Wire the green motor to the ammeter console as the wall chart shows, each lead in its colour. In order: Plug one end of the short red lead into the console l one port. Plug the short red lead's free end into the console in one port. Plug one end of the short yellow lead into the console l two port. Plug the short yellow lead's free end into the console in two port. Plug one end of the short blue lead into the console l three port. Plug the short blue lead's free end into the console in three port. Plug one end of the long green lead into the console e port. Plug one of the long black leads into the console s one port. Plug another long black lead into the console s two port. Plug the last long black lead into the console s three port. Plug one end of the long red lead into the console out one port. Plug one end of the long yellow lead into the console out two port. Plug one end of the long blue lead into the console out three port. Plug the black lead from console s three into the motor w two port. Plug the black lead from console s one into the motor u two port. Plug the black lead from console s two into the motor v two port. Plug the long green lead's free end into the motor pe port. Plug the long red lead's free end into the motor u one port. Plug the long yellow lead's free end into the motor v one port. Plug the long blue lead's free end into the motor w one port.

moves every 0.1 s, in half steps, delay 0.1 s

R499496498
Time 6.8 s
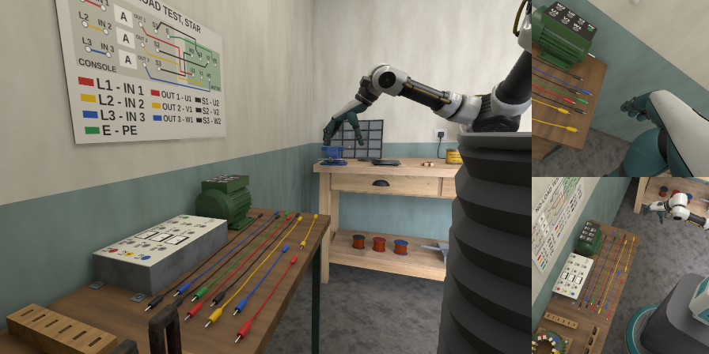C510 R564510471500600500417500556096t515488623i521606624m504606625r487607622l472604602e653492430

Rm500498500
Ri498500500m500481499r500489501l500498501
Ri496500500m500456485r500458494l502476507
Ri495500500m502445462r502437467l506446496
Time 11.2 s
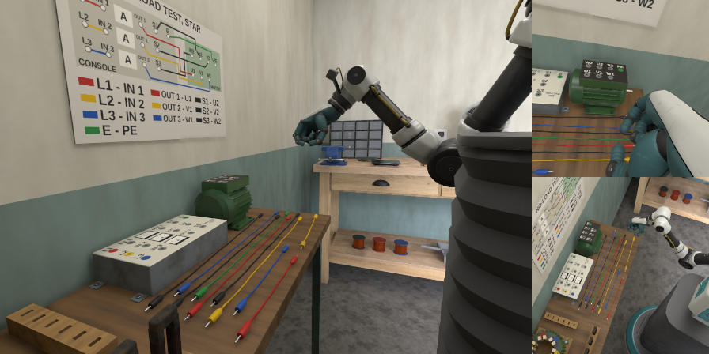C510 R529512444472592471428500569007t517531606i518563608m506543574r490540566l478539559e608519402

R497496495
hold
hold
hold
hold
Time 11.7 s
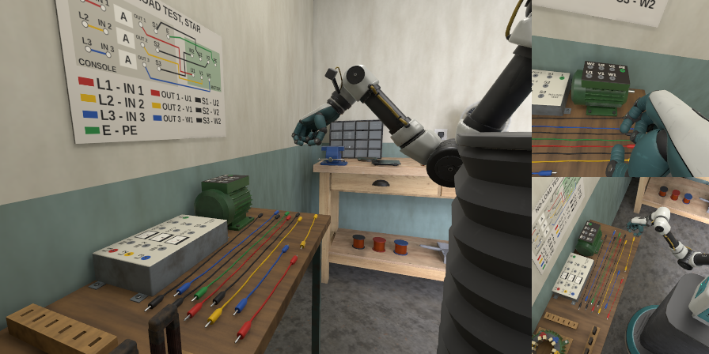C510 R529512443472591470428500569007t517531606i518563608m506543574r490540566l478539559e608519402

R501496496
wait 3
B500503501
B499510504
B498519507
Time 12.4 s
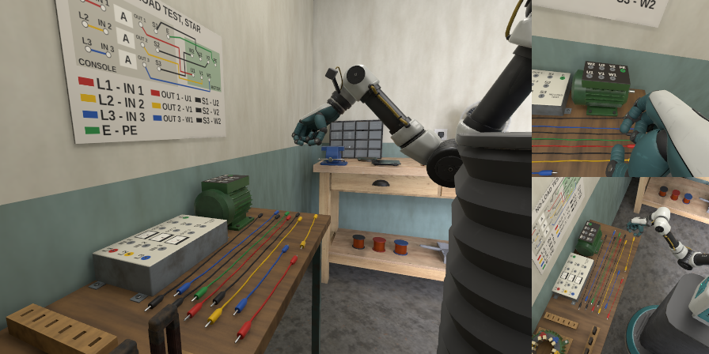C510 R529512443472591470428500569007t517531606i518563608m506543574r490540566l478539559e608519402

B496529511
B495539514
B494546517
R500496494 B494552519
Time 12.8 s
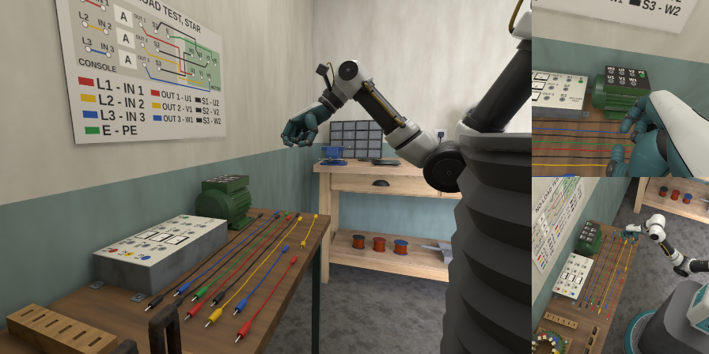C510 R518512428473591469425500566007t517531606i518563608m506543574r490540566l478539559e599520391

B493557521
B492560523
B492560523
B492561523
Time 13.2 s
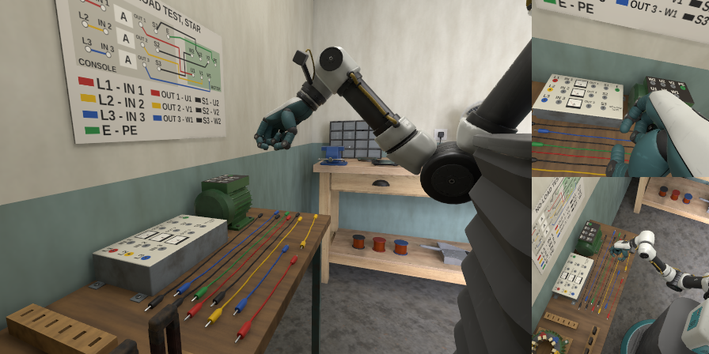C510 R501512400475591468421500561007t517531606i518563608m506543574r490540566l478539559e585520370

B492559522
B492555521
B493550519
B495543516
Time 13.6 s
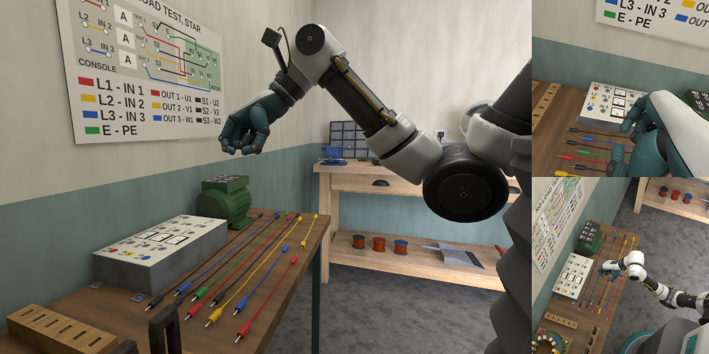C510 R484512368478591466417500556007t517531606i518563608m506543574r490540566l478539559e570519342

B496535513
B497526510
B498517506
hold
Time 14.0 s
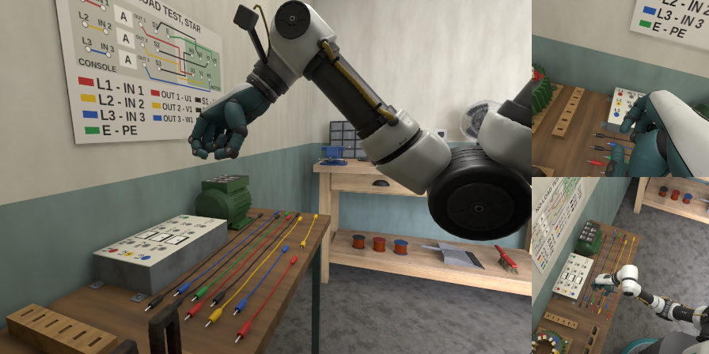C510 R478512354479591466415500553007t517531606i518563608m506543574r490540566l478539559e565519332

hold
hold
hold
hold
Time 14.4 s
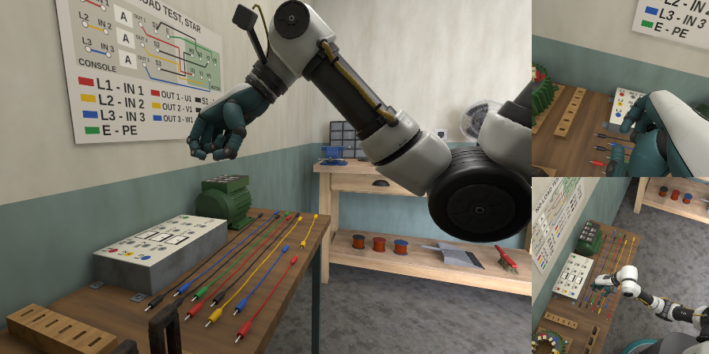C510 R478512355478591465415500553007t517531606i518563608m506543574r490540566l478539559e564519330

hold
hold
hold
hold
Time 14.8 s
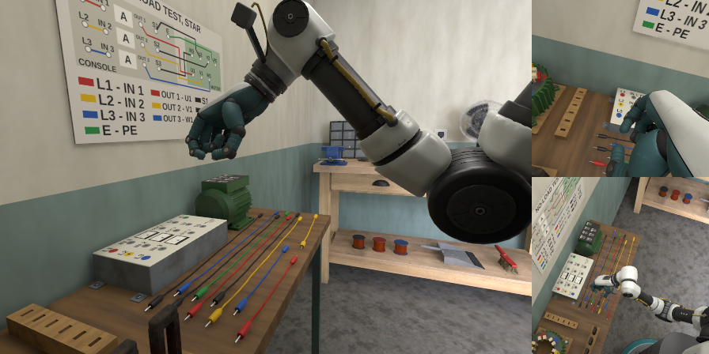C510 R478512354478591465415500553007t517531606i518563608m506543574r490540566l478539559e563520329

hold
hold
R501500496
R499508496e503510503
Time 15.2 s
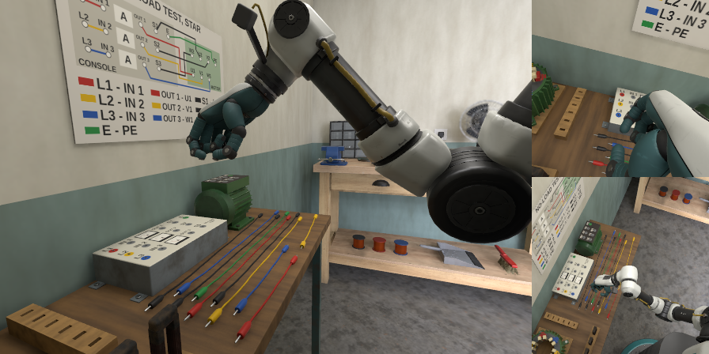C510 R478512354478591465415500553007t517531606i518563608m506543574r490540566l478539559e563519329

R499520496e501524504
R501534496e500538506
R500544498e504546507
R500552498e507548504
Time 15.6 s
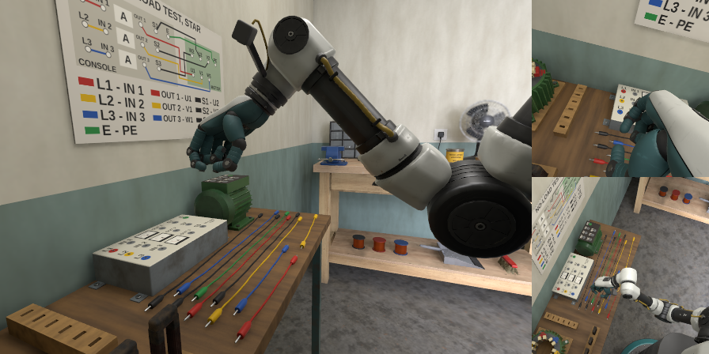C510 R478518354479591465415500553007t517531606i518563608m506543574r490540566l478539559e564524329

R500546498e505546505
R501544496e503546505
R500536498500500500500e500544508
R500538498e500544508
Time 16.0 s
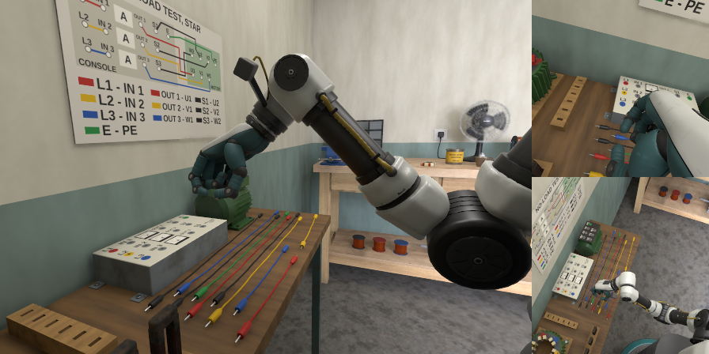C510 R478529354479591465415500553007t517531606i518563608m506543574r490540566l478539559e564534329

R500540498e502544509
R501540496e500546506
R501538496e500546508
R500542498e502546509
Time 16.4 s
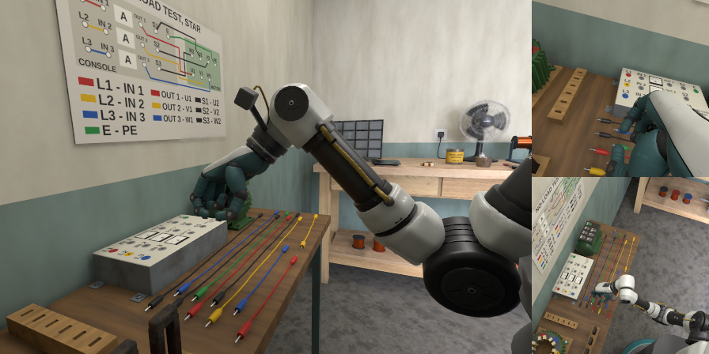C510 R478539354479591465415501553007t517531606i518563608m506543574r490540566l478539559e564546330

R500540498e502546509
R500540498500500500500e502546509
R500538498e500546510
R500540498e501546511
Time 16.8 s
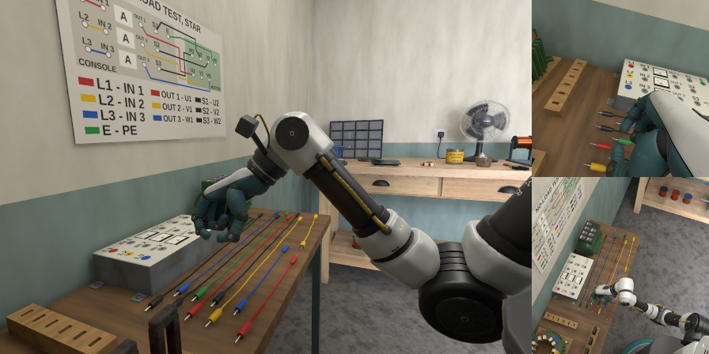C510 R478547354479591465415501553007t517531606i518563608m506543574r490540566l478539559e564553331

R501538496e501546511
R501538496e501546511
R501532496e501544515
R500522498e498540518
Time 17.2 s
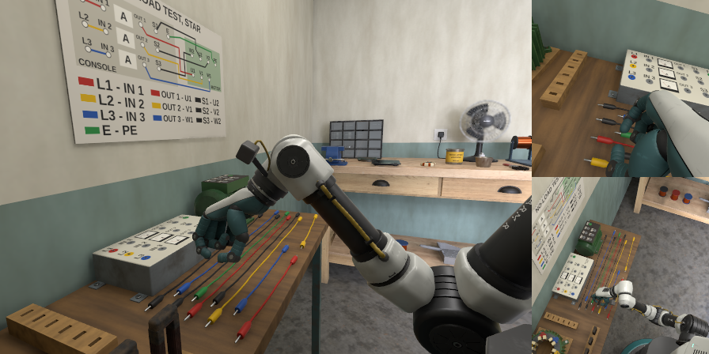C510 R478555354479591465415501553007t517531606i518563608m506543574r490540566l478539559e564563332

R500508498e499524514
hold
hold
hold
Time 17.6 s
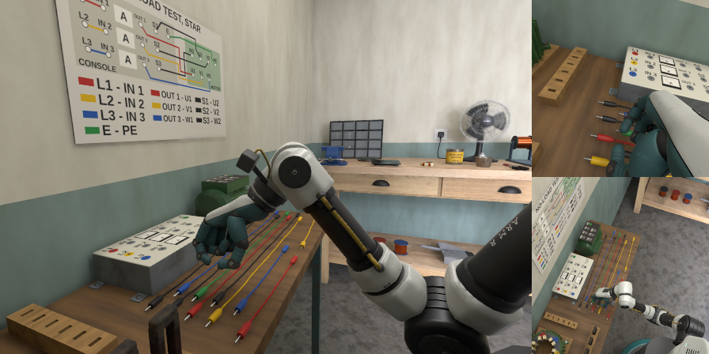C510 R477557354479591465415500553007t517531606i518563608m506543574r490540566l478539559e563568335

R501502496500500500500
R500500498
R503500497
R515506491
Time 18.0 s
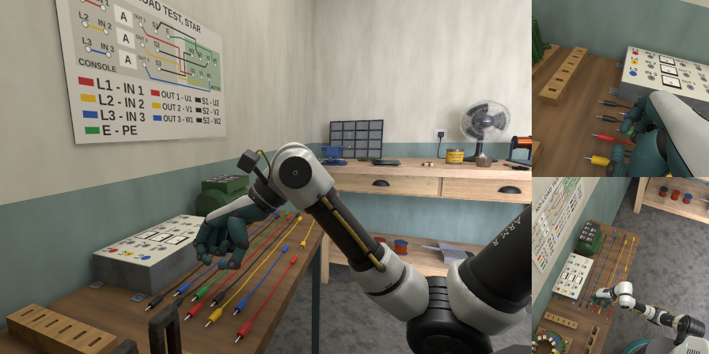C510 R478557354479591465415500553007t517531606i518563608m506543574r490540566l478539559e563568334

R531516483
R556528475502500500500
R570536468
R563534468
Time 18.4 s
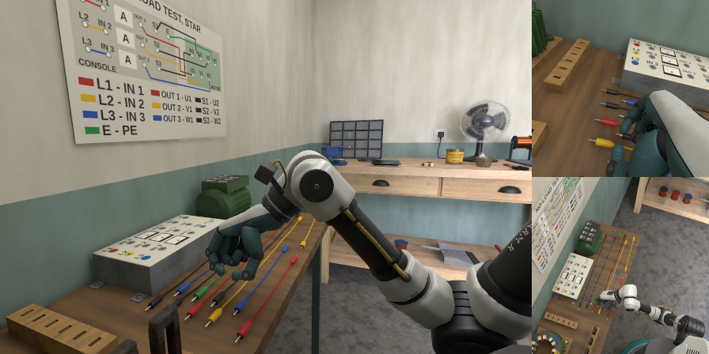C510 R486562351478591466415500553007t517531606i518563608m506543574r490540566l478539559e572570334

R545524476
R522512487
hold
hold
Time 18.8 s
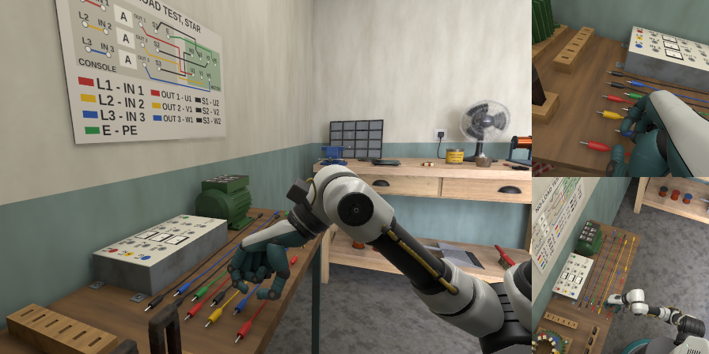C510 R494566347478591466415500553007t517531606i518563608m506543574r490540566l478539559e588570333

hold
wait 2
R500498498
hold
hold
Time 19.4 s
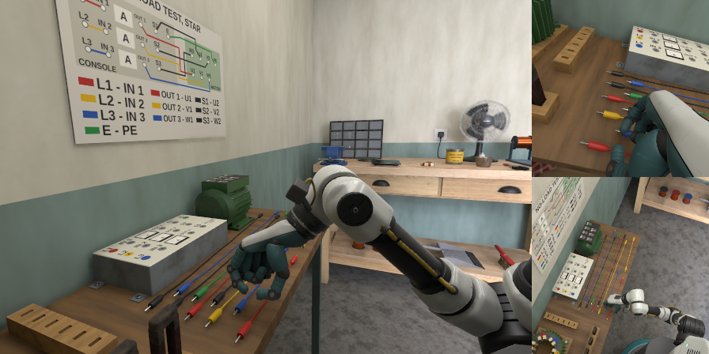C510 R494566347478591466415500553007t517531606i518563608m506543574r490540566l478539559e588570334

hold
R498506491
R495514486
R491526477502502500500
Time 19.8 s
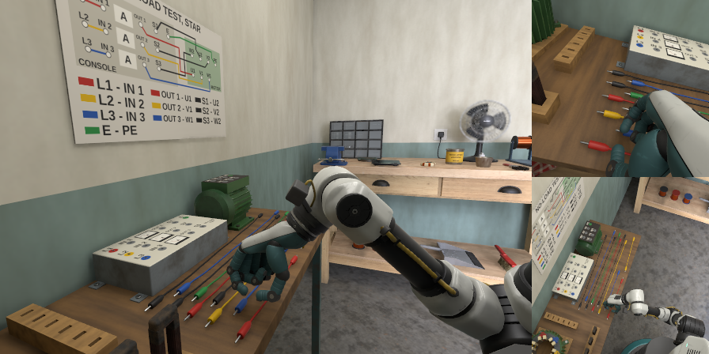C510 R493568347478591466415500553007t517531606i518563608m506543574r490540566l478539559e587571333

R488532474
R490534475
R494530484502502499500
R498526491
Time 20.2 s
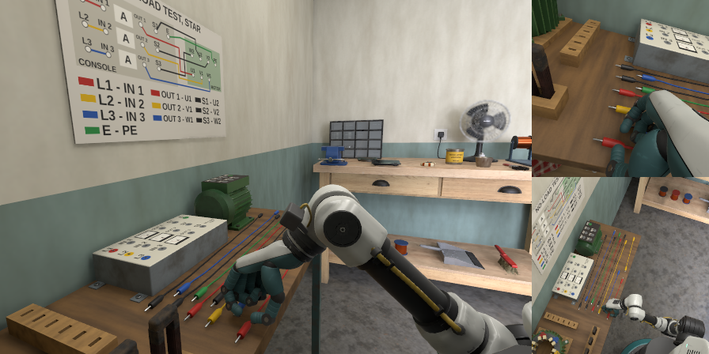C510 R491574342478592467416499554007t517531606i518563608m506543574r490540566l478539559e582575318

R499522496
R500516498
R500510498t500505500i501495500
R500510498
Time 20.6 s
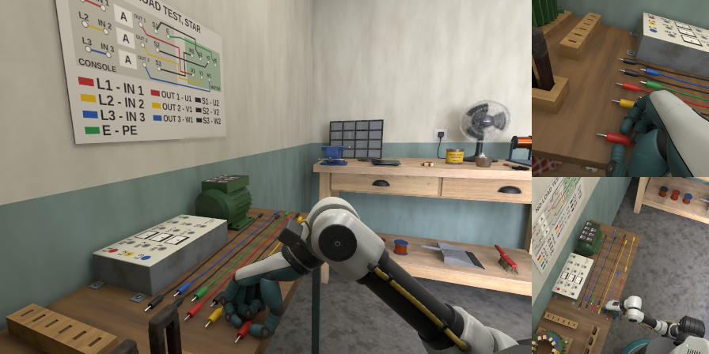C510 R491578342478592468416499555007t518531606i518563608m506543574r490540566l478539559e582576312

hold
R500510498i500495500
Ri500495500
Rt499499500i500499499
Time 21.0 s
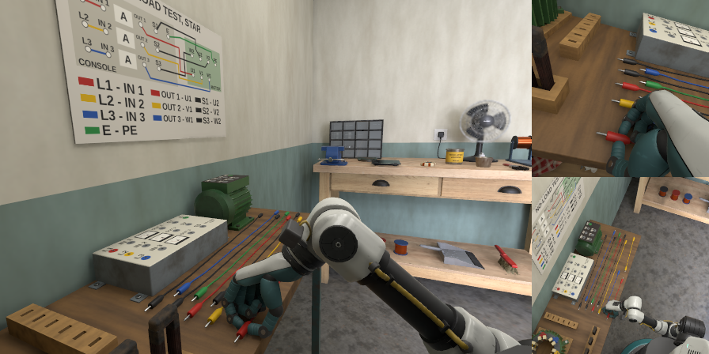C510 R491578342477592468416499555001t519535606i519558608m506543574r490540566l478539559e582576312

Rt500503498i501496498m500500498r500501498l501500499
Rt500507496i501493496m500500497r500500497l501500497
R501506496t500512494i502488494m500500497
R501498496t501516492i503485492m500500497r500500497
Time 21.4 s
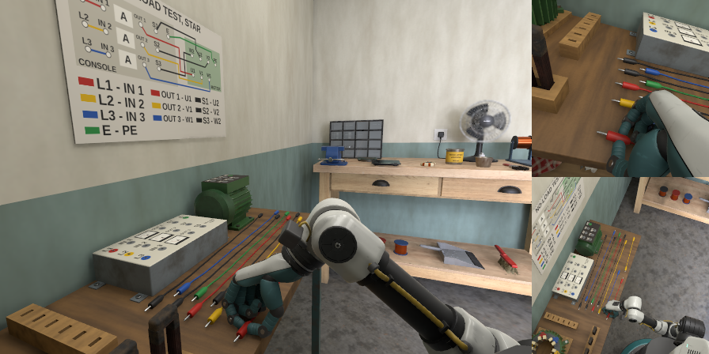C510 R491578342478592468416499555000t519535604i519557606m506543572r490540564l479539557e583576312

R500484500500498500500t501516492i503486492m500500497r500500497l501500498
R499466504502496500500t501518490i503484490m500500497l501501498
R496444516510492500500t501517491i503484491m500500497r500500497l500501498
R491430529516486500500t500512494i502488494m500500497l500500498
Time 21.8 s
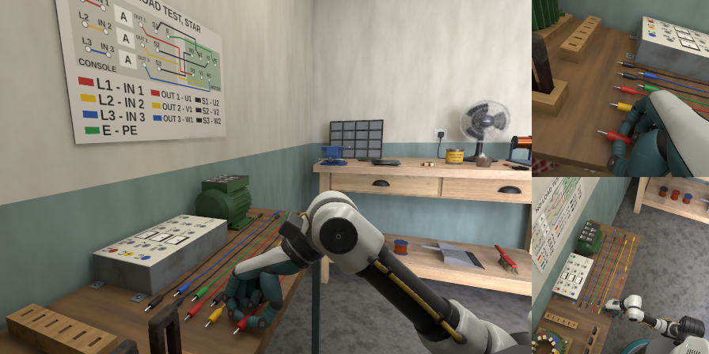C510 R491574343478592468415498553000t519536605i519556607m506543568r490540561l479540555e582576315

R487422542524482502500t500508496i501492496m500500497r500501497l500500498
R485420554529478501500m500500497l500501498
R483420560531476501500r500501498l500501498
R482418564531476501500m500501498r499501498
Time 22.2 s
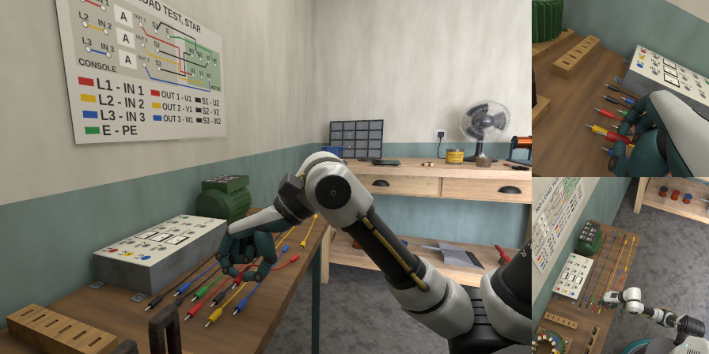C510 R488559353481597482409490540000t518536606i519556608m506543565r490541558l479541552e576571331

R480418565533476502500t501511494i502490494l500501499
R479416567533476502500t501513493i502488493m500501499r499502499
R479418569531476501500t502514492i503487492m500501499
R480418571531476501500t502516490i502485490
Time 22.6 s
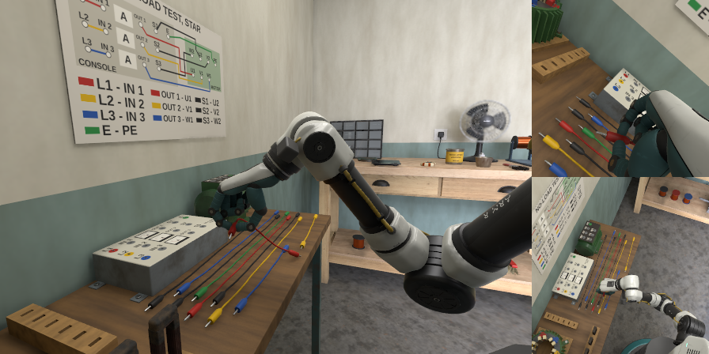C510 R484543368482598501404482520000t518536606i521556608m506544563r490542556l478542551e571559352

R480422571528478503500t503518489i501483489
R481424569526480502500t503519488i504483488
R482432564524482502500
R484440558520484501500
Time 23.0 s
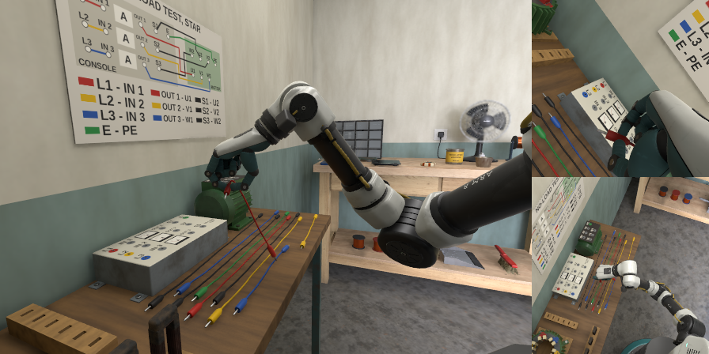C510 R480528384480597517402480501000t519536606i519556608m506545562r490543556l478542551e566546364

R485448554518486502500
R483452551518486502500
R479458550518488502500
R475464550518488500500
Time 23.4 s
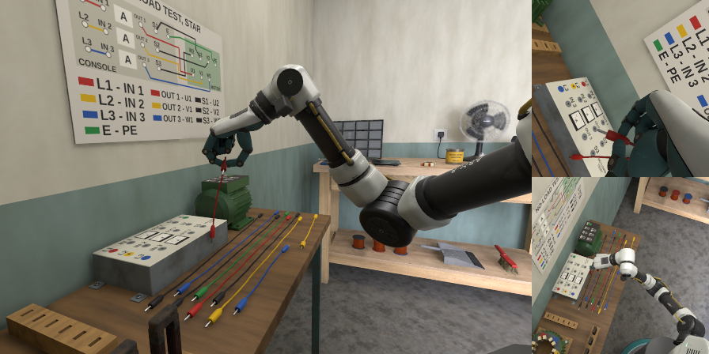C510 R476518396477593527403479488000t519536606i518556608m506545562r490543556l478542551e559538368

R467470550518488500500
R461476550518486500500
R456486543518486502500
R457496533518488502500
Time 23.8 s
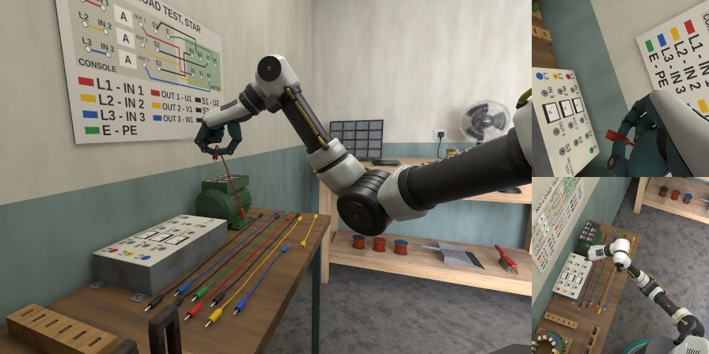C510 R469513407474590536405481477000t519536605i518556608m506545562r490543556l478542551e548532367

R458510512518488500500
R460528488518488500500
R459548465518488500500t501514492i503485490
R455562448518486502500t500510495i502489493m500500499r500501499l500501499
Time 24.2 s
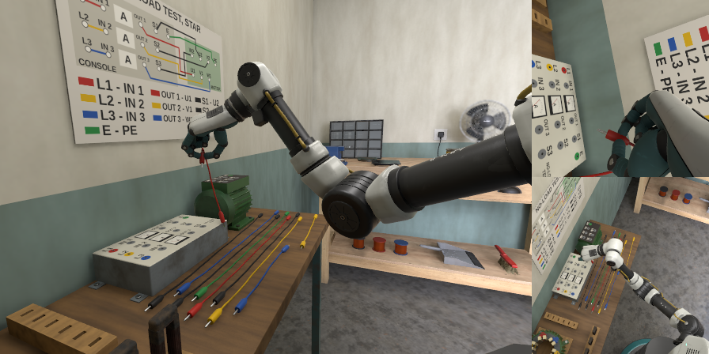C510 R459519408469584545407485465000t519536606i519556608m506545562r490543556l478542551e540534361

R447568438520484503500t500507496i502491495l500500499
R443568432520484501500
R434568434520484501500m500500501
R428562441520484501500
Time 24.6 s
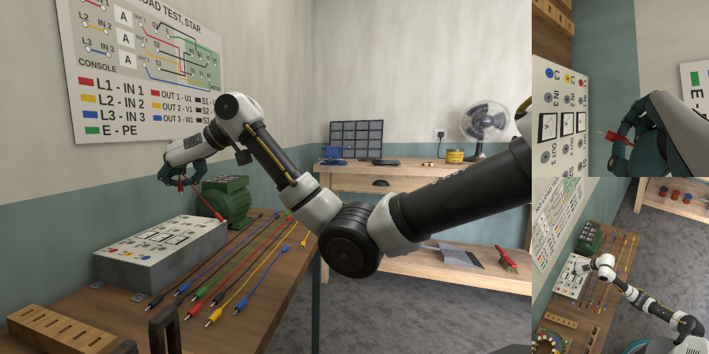C510 R448531398464578551412489455000t519536606i519556608m506545561r490544555l478542550e536543351

R420558447520486501500
R412552456518486500500
R406546464516486500500t500509496i501491494r500500501l501500501
R405538474516488502500t501511494i502489492
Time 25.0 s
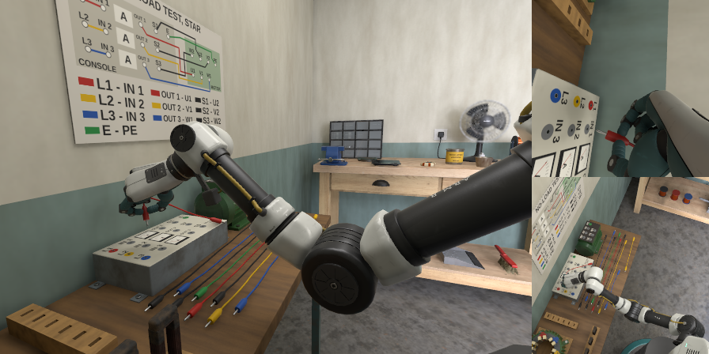C510 R431543388458571557417496444000t519536606i519556608m506545563r490544555l478542550e527547337

R418530482514490501500t501513493i502487491
R443518490510494502500t501515492i503485490
R468506494t502517491i504484489
R488498497t502518489i503482487
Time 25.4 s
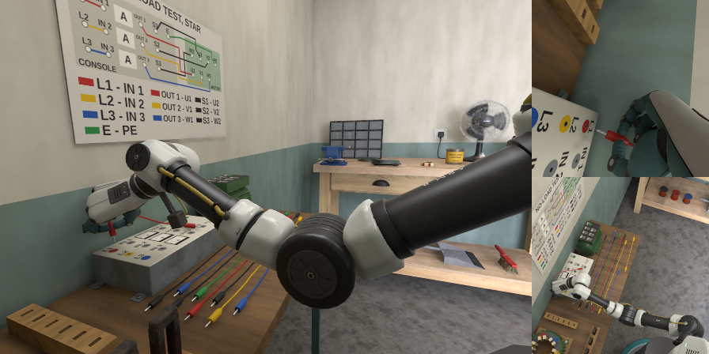C510 R415550385454565560420500439000t518536606i520556608m506545563r490544556l478542551e518540331

Rt502514492i503485490r500500499
R500496498500498500500t501510495i502489493m500500499l500500499
Rt501507496i502491494
hold
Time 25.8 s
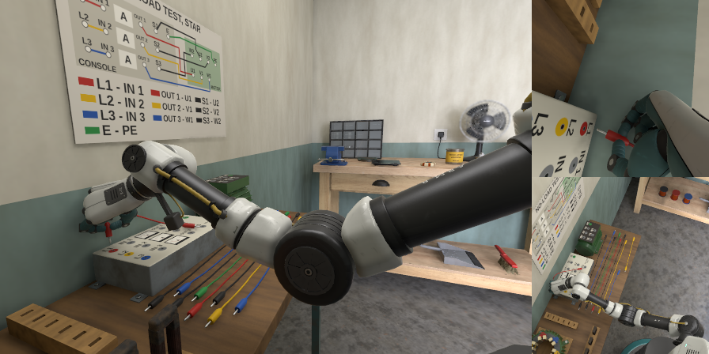C510 R414550385454565560421500439000t519536606i518556608m506545562r490543556l478542550e517539330

Rt500508496l500500501
hold
R503494497
R505492497
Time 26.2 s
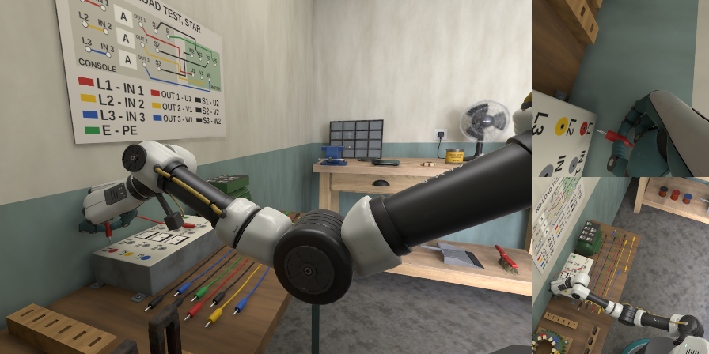C510 R414550385453565560421500439000t519536606i519556608m506545562r490543555l478542551e517539331

hold
hold
R500496498
hold
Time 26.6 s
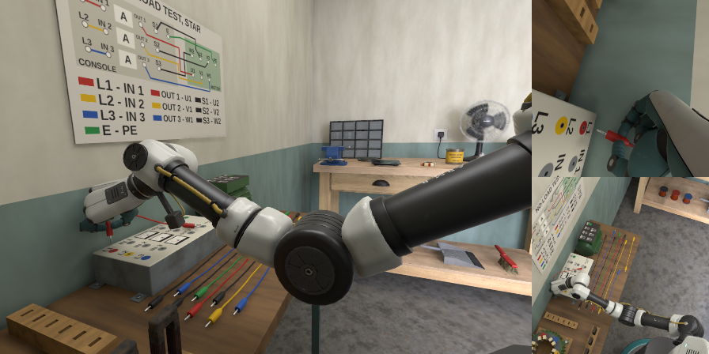C510 R415549385454565560421500439000t519536606i519556608m506545562r490543555l478542551e517539331

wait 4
R500504500498502500500
R499510504496502499500
R499514506495500497500
R497514503495500497500
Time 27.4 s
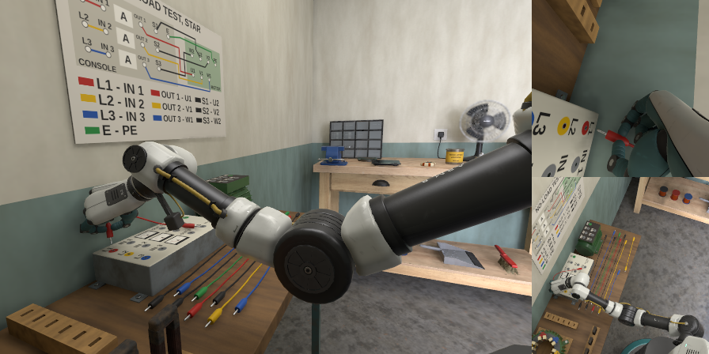C510 R415551386454566559420499439000t519536606i519556608m506545562r490543555l478542551e517539331

R500512500
R500510498
R502506499
R503506497
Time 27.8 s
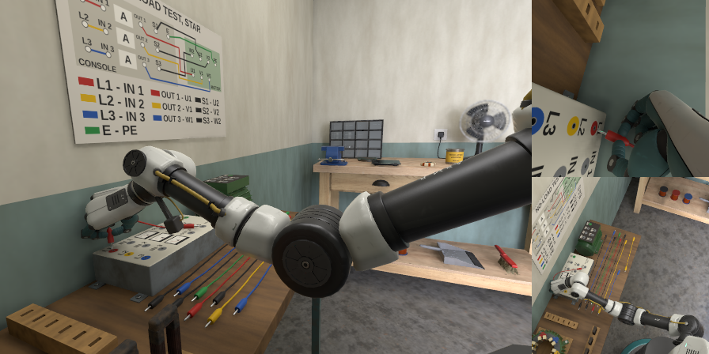C510 R414554387455569558420499440000t519536606i519556608m506545562r490543555l478542551e517538332

hold
R503504495t501510495i502490493m500500501
R506504493t502512494i503488492
R506504491t502514493i503486491
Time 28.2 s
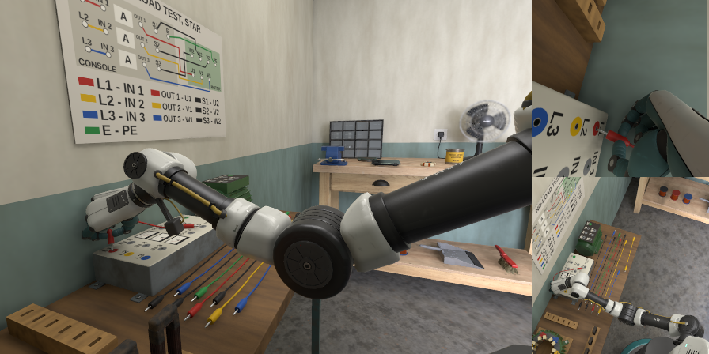C510 R414555387455568558420499440000t518536606i519556608m506545562r490543555l478542551e517538332

R506504491t502516491i503485489
R506504491502500500500t502517490i504483488
R507500489516500512500t502515491i503485489
R510500486531500524500t502517490i503483488
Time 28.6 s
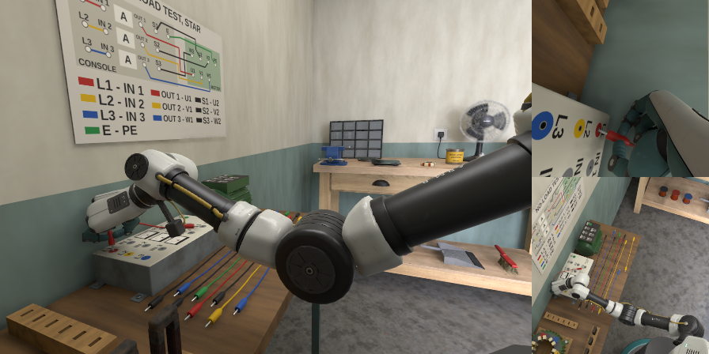C510 R415555386455568558420499440000t518536606i519556608m506545563r490543555l478542551e518540331

R510500484540500530500t503518489i504482487
R510504484540500529500
R507504489526500519500
R502504492
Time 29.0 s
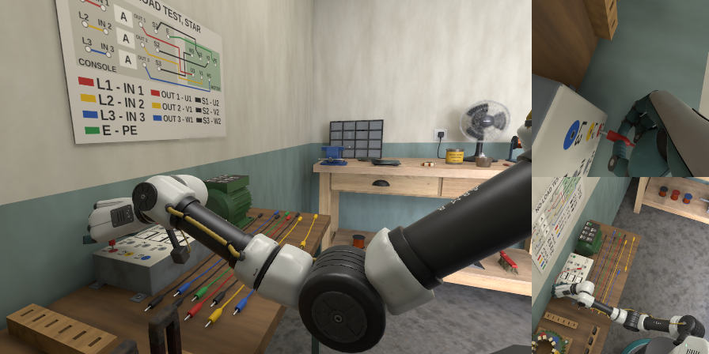C510 R416554384444540573420499439000t518536606i519556608m506545563r490543555l478542551e526553323

hold
hold
hold
R501508496t504521487i505480484
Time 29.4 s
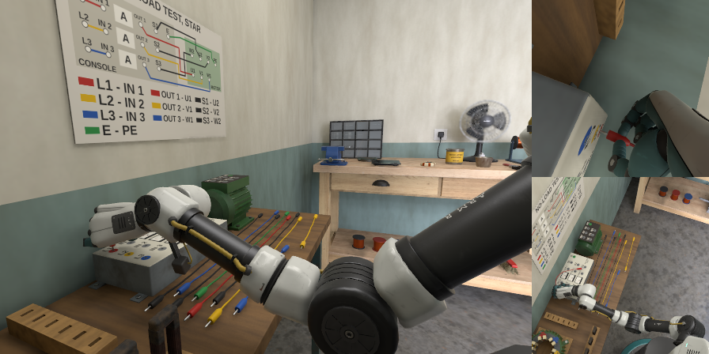C510 R416554384444538573420499439000t518536606i519556608m506545563r490543555l478542551e526553323

R501514496t504525483i506477480
R501520496500500500500i506476480
R501524496t503520488i504481486
R503516497t501507497i501492496
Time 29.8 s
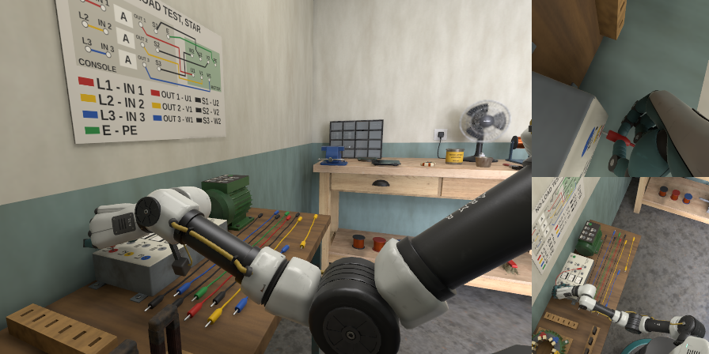C510 R417555384443537574420499439000t517537605i519556608m506545563r490543555l478542551e527553323

R503512497t500499500i500501500
R503504497t502496501i500503500
R502494499499500498500t502495502i500504500
R500476500493500494500t501496501
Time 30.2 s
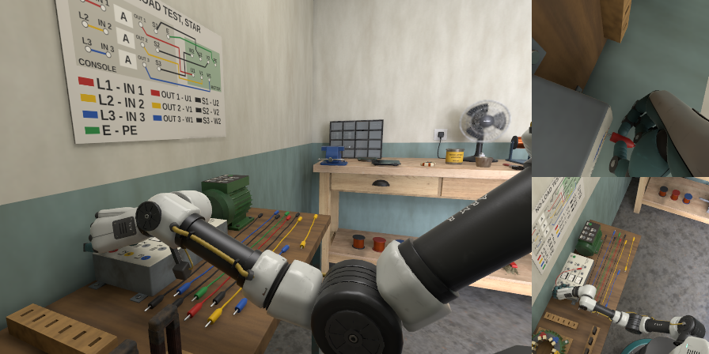C510 R417557384444538573421499439001t517535605i518558608m506545563r490543555l478542551e527554322

R502468500488500489500t500499500i500503500m500500501r500499501l500500501
R502464500485500486500m500499505r500498504l501498503
R502466500483500485500t499505500i500494500m500498512r500497510l501497509
R500474498488500491500i500495500r500498509
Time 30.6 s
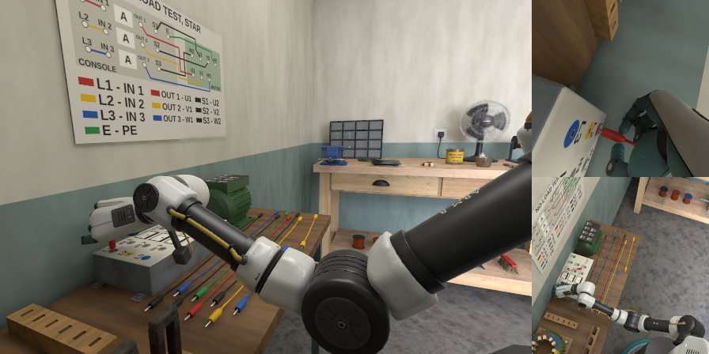C510 R417553384446547570420500439006t518532606i518562608m506545564r490542557l478541552e524550325

R500484498t500504500i501494500
Ri501494499
R500492498t500501500
R501496496t500501500i500495499
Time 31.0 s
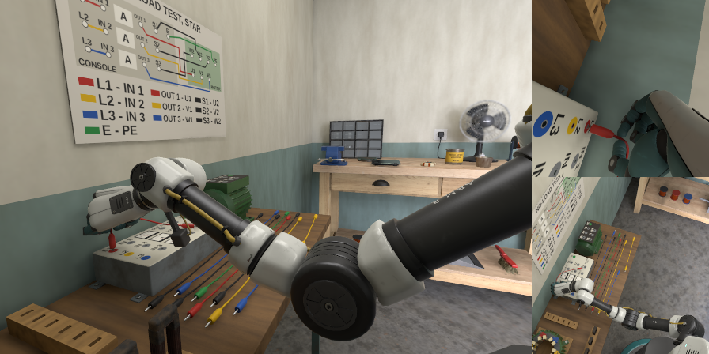C510 R417550384448553568420500439000t517537606i519555608m506543574r490540566l478539560e522547326

R501500496t500503500i501495499
R502506499t500504500i501495498
R502514499t500505500i501495498
R500522498t500501499i500499499
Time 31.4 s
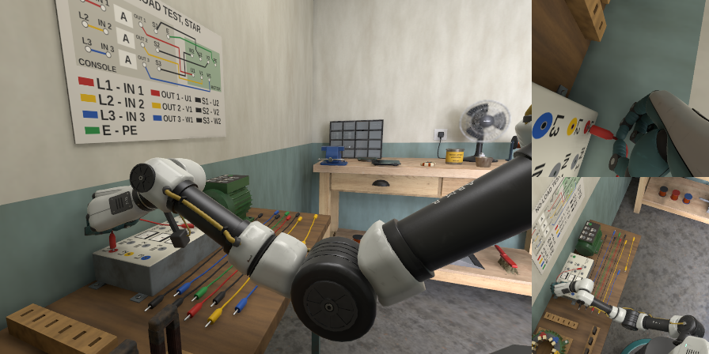C510 R417550384448552568420500439000t517538607i519552609m507543575r490540566l478539560e522547326

R498528500t502511493i502489492m500500498r500500499l501500498
R496534499t504520485i505480484m500500497r500500497
R496540499t504520487i504481485m500500497l501500497
R498544500t504515492i503485490m500500497r500500497
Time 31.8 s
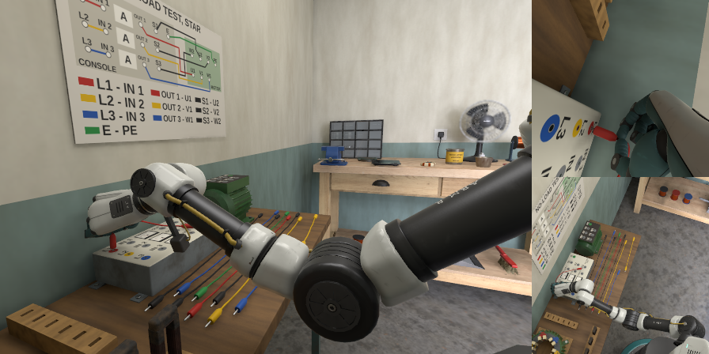C510 R416551384448551568420499440000t516541604i520550607m507543573r490540565l479539559e522547326

R500548502t504511495i503488493m500500497r500500497l500500497
R503544503t504508496i502491495m500500497l500501498
R505546503t504509496i502490495r500501498
R504546501m500501499
